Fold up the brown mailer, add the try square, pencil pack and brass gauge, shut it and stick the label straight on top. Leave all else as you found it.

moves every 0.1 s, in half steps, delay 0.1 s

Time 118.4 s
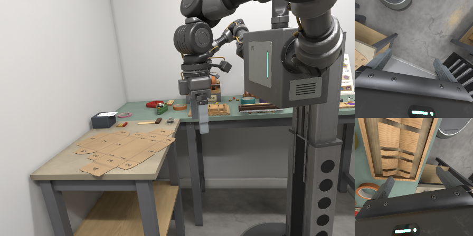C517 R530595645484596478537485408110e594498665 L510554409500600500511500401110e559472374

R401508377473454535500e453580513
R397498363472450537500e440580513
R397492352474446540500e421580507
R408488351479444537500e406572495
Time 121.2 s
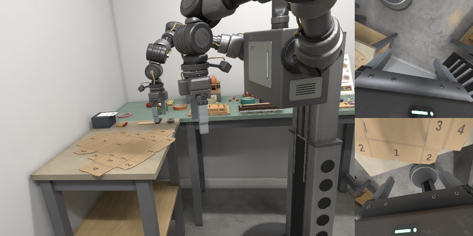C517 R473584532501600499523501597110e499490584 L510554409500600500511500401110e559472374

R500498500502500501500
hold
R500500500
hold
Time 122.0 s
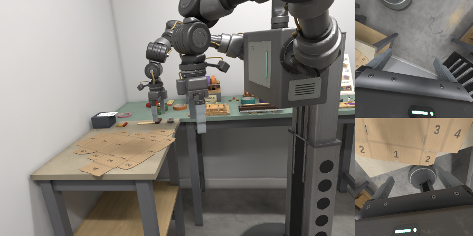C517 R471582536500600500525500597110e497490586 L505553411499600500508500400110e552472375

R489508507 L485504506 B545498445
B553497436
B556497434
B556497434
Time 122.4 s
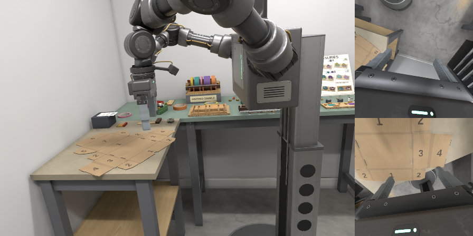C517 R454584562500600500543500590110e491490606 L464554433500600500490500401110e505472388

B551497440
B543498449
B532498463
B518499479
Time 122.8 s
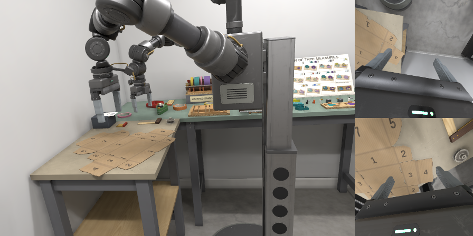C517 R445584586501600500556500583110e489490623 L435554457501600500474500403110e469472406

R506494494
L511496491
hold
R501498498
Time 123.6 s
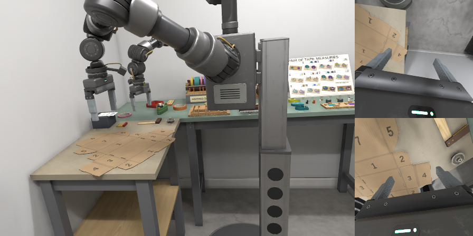C517 R444584587500600500557500582110e488490624 L433554459500600500473500404110e466472407

hold
hold
R499540502500500500460 L497516522499526497500
R499578502500500500460 L496530543497552497500
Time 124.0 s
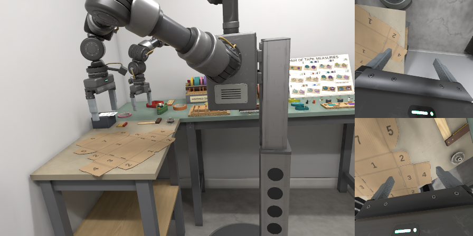C517 R445586587500600500557500582106e488492624 L434555459500600500467500406110e465473409

R502598501500500500460 L495542557498572495500
R502590501500498500460 L495546564498586495460e460504567
R502554501500498500460 L495546562498592493460e462502574
R501518498499500502460 L499544559498594493460e463506576
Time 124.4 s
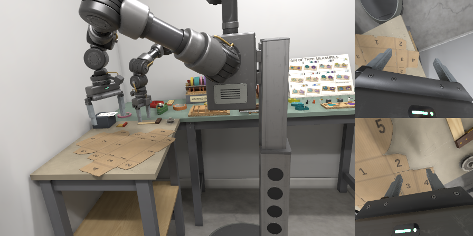C517 R445603587501600500556500583048e484504623 L433564472504600496420501440095e457473422

R503500499499500502460 L499544557498594493460e465510577
R503498499500500500466 L499544559498592495470e469512578
L495542557498590495500e468526569
L495542557498592495500e470532568
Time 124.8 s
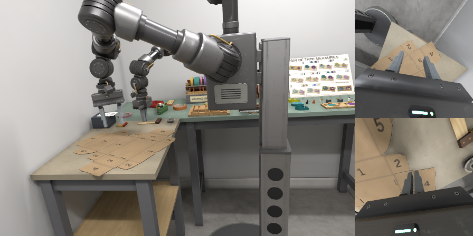C517 R445603586500600500557500582000e484504624 L432573484504600491400505502050e450477438

L495544557499594497500e476526568
L497542558500594500500e485516569
R502498501 L497540558501594503500e489514562
L499542559502592505500e485528548
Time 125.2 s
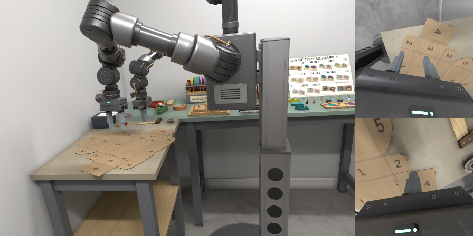C517 R445603587500600500557500582000e484504624 L431582496499599489423506564050e446481452

L497542558504592506500e485536537
L495542557504590506500
L495544557504592508500
L496542560504594508500
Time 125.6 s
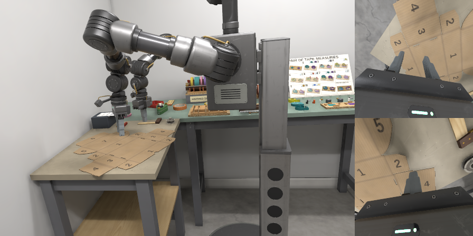C517 R445603587500600500557500582000e484504624 L430591508489599496479502598050e443488461

L497544563504594508500
L497544563504592506500
L497540558504582506500e490540522
L498534548502566505500e491538514
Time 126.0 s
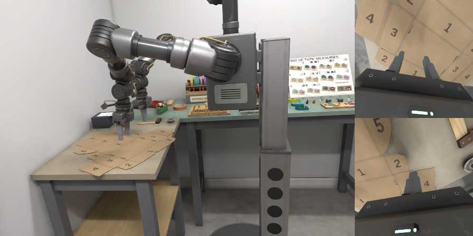C517 R445603587500600500557500582000e484504624 L430600521486599507542500591050e442495467

L499520527501538503500e495524509
L501508511
hold
hold
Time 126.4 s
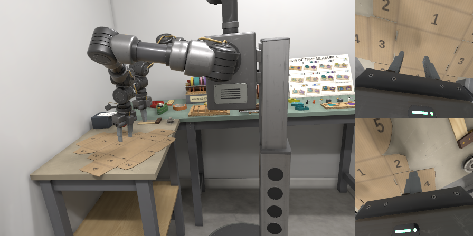C517 R445603587500600500557500582000e484504624 L430603525486599509557500582050e441498469

hold
R498538499 L497536497e490546492
R498574499 L497568497
R498578499500502500500 L497574497500502500500
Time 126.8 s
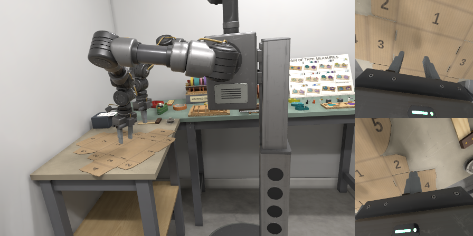C517 R445610587500600500557500582000e483509623 L430610525486599509556500583050e440506468

R496554499 L496554499
R501536498 L500536500
R503526499 L504524501
R503514499 L503514499
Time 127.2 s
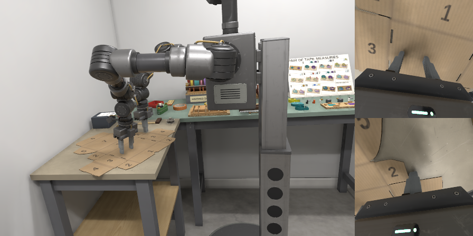C517 R445619586500600500557500582000e482516622 L429618525486598510557500582050e439512469

L503512499
hold
hold
R496504494 L503514499
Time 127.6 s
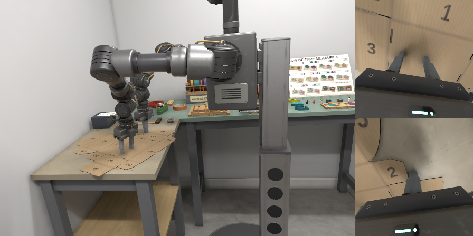C517 R445619586500600500557500582000e482516622 L429618525485598510557500582050e439512469

R491502489 L503518499
R488500485
R489500488497500501500
R492498493489500507500
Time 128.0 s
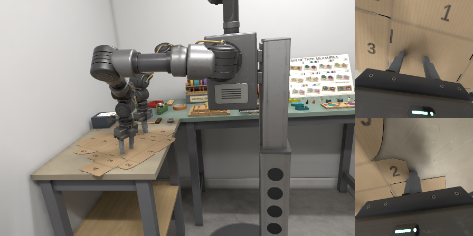C517 R444619585500600500557500582000e481516620 L429618525485598510557500582050e439513469

R492494493480500514500e525496551
R492490493473500518500
R492486493467500520500
R493484491466498524500
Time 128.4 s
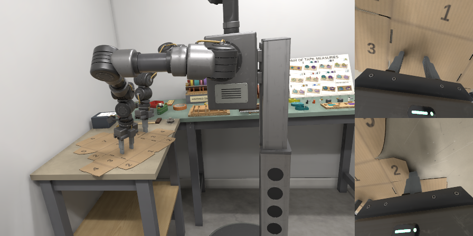C517 R444618585489598484556520580000e488517633 L429618525485598510557500582050e439512469

R491480490467500522500
R488474485473500518500
R484468480481500512500
R473464463
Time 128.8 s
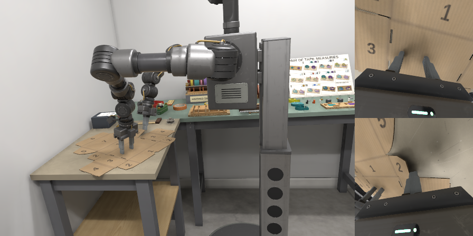C517 R443612583476591466552541575000e497520644 L429618525485598510557500582050e439513469

R463464449
R452476430
R448490429e454494437
R448512429e452508430
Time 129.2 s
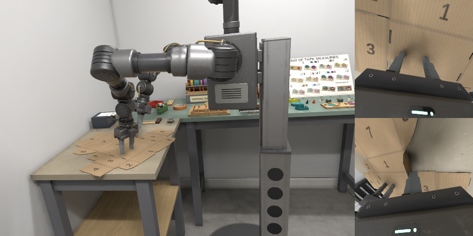C517 R435608571476591466552542575000e490517635 L429618525485598510557500582049e439513469

R451534434e457526430 Le499510502
R467550455
R480550478
R493532495
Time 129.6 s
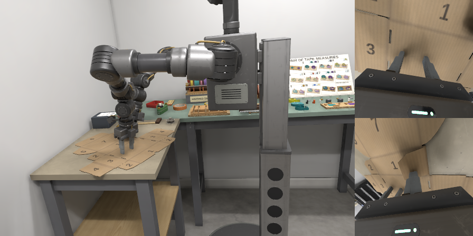C517 R428616561476591465552542574000e483524624 L429618525486598510557500582049e439512469

R497514501
hold
hold
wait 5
R499472504
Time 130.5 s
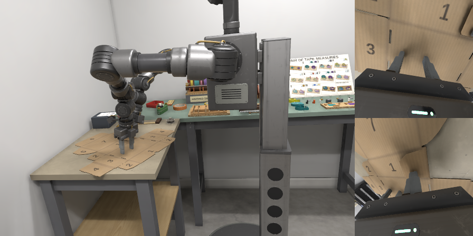C517 R428617561476591465552542574000e483525624 L429618525485598510557500582049e439512469

R499440502
R508418494
R525424488503500499500
R564462499511500493500e509450511
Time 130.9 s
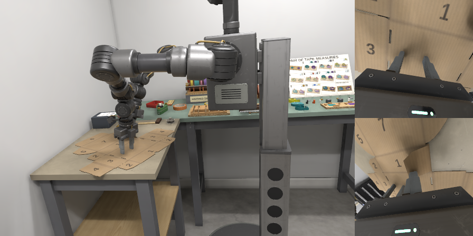C517 R430604560476591466552542574000e484515627 L429618525486598510557500582049e439512469

R600502516518498485500e509464511
R622522521523498483500e503474499
R626524516526498481500
R626524510526498481500
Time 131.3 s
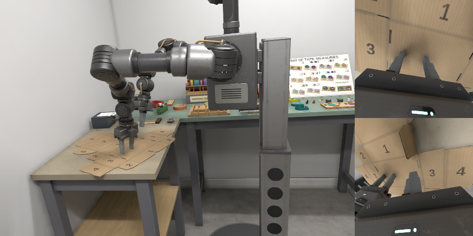C517 R451604562484596478554527579000e485509627 L429618525486598510557500582049e439512469

R623524505526498481500
R620540497526500481500e470506439
R603554489523500483500
R563556490515498486500
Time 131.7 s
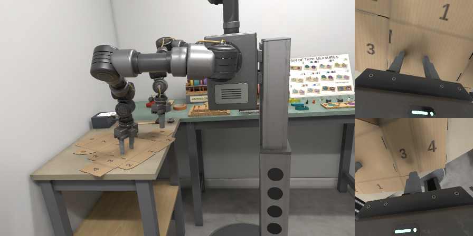C517 R476610562496600495556507583000e480510616 L429618525485598510557500582049e439512469

R521546495
R500534500503500499500
R496524499
R492512493
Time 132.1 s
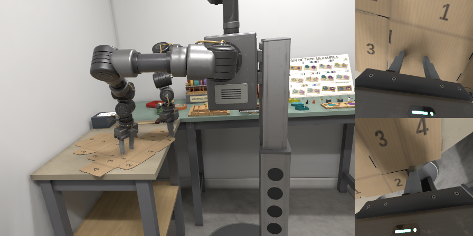C517 R482618561500600500556500583000e478517612 L429618525486598510557500582049e439512469

R488504487
R489500488
R491500490498500499500
R492498493489500507500
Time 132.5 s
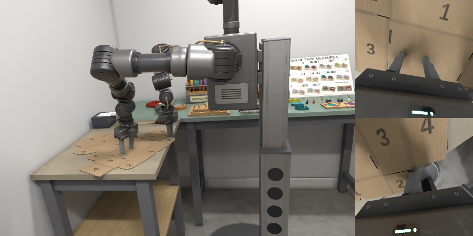C517 R480619560500600501556499583000e477517610 L429618525485598510557500582049e439512469

R492494493478500514500
R494492494471500517500
R494490494467500520500
R492486493465500522500
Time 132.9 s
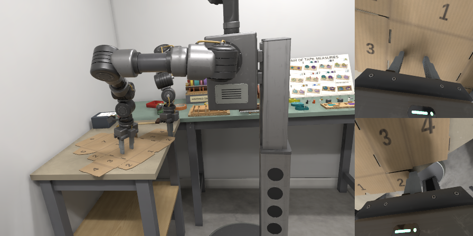C517 R480618559491599486555516582000e483520624 L429618524485598510557500582050e439512469

R491480490467500522500e552524588
R488474487473502516500e542512563
R483472481482502511500e524504536
R473468467
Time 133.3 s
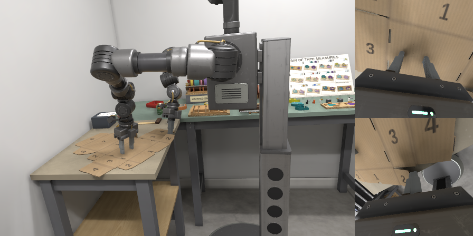C517 R479614558478592468551539576000e491523637 L429618524485598510557500582050e439512469

R462466451
R450474432497500501500
R442494423
R446518424
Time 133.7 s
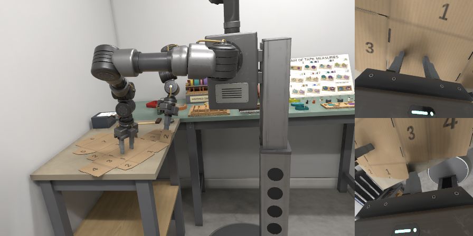C517 R473607548477591465551542575000e485519627 L429618525485598510557500582049e439512469

R453536435
R469546455e479534450
R483546477e492536474
R492530493e498522493
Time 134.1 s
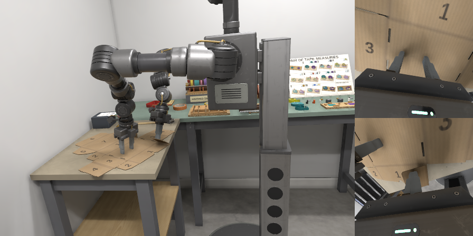C517 R465615536477591465551542575000e480526617 L429618525485598510557500582049e439512469

Re501510498
hold
hold
hold
hold
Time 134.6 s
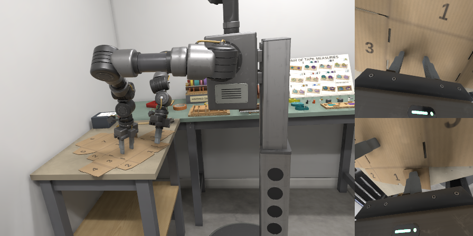C517 R464617535476591465551542575000e480527617 L429618525485598510557500582049e439512469

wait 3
R499468504
R501430509500500500540
R507410517500500500540 L500512500
R507418522499506497540 L499504497
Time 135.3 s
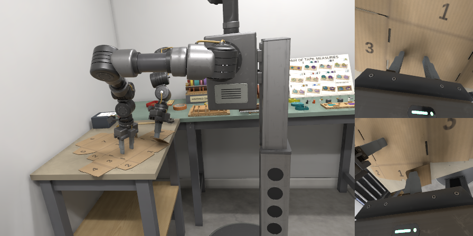C517 R465605537476590465550543575005e481518619 L429618525486598510557500582049e439512469

R476444513494542485540 L484482490
R444474497491578471540e490468469 L465458479500500500460
R427502483489598464540e480494449 L440452464499498496460
R427520479488604462540e479516446 L425462455496500492460
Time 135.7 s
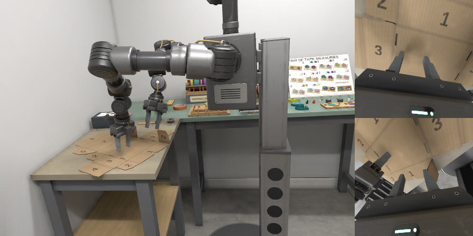C517 R456598538476593470584535541062e479511615 L423612521487599509557500582048e439508465

R433534481487604464528 L415472452493500491460
R433542485487604464500 L413480457493500491467
R434546488487604464500 L414494462493500489500e497524508
R439548485488598466500 L413510464493500491500e497548522
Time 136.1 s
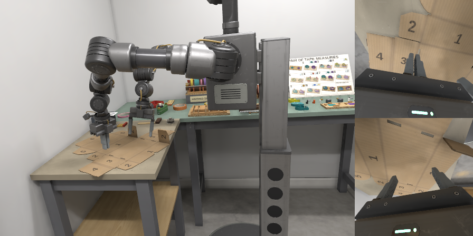C517 R440607534484596478591506459090e475520603 L402608511495600504557500582000e439507463

R457554485494562481500 L417528465493500491500e501560551
R476558490498522495500 L422536469493500491500e507566577
R490554499 L447538482e507564564
R497544503 L479538499e507556536
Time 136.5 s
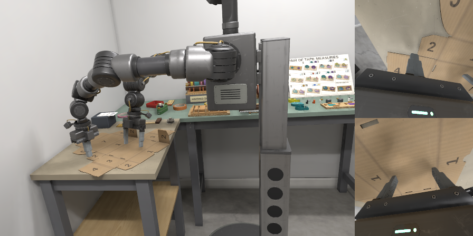C517 R436618532486597479582500443090e475530597 L389614505501600501557499582000e440520475

R500524500 L499532504
L502526501
L499518504
R502522501501500498500 L502510511
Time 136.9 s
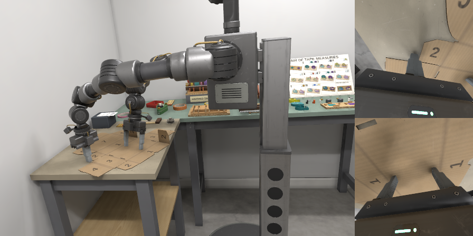C517 R436618532485596478582500443090e475530597 L390619506500600500557500582000e440526477

L506502515e501508504
L504500512e501510504
L501500509508500494500e498504495
L502498507517500487500
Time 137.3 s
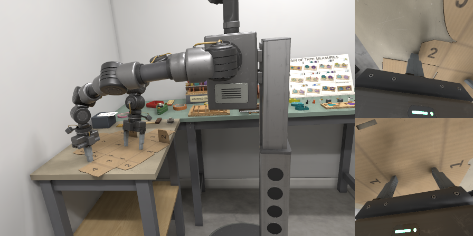C517 R436618532485596479582500443090e475530597 L391619507500600501557499582000e441527477

L502494507526500479500
L504492508531500477500
L503488510533500478500
L504484512533502478500
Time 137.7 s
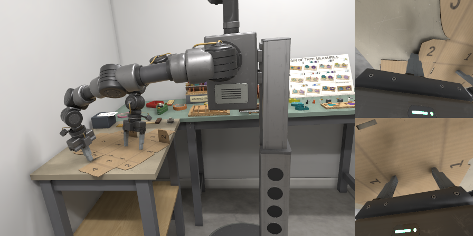C517 R436618532485597479582500443090e475530597 L391617508514597521554475580000e440529475

L507480515527502482500
L511476518517502487500
L519472532510500491500
L530470548
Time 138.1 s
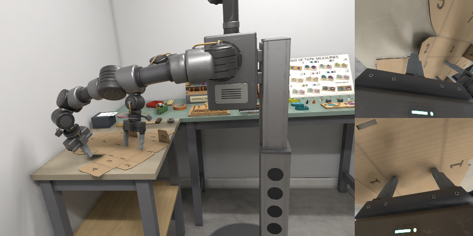C517 R436618532485597479582500443090e475530597 L393611510523591534552459575000e440528474

L543478566
L548490576
L545508573
L543532566
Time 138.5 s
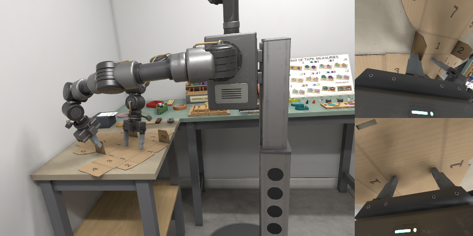C517 R436618532485596478582500443090e475530597 L402608524524591534552458575000e439525472

L534548550
L516550527
L503536510
L497518501
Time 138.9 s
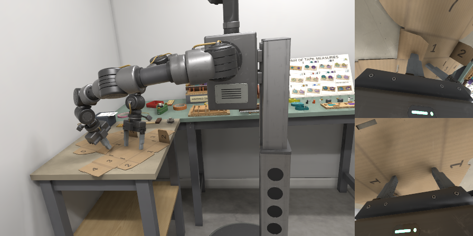C517 R436618532485596478582500443090e475530597 L407616531524591534551458575000e440531475

hold
L496506499
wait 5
L496472499
L497440497
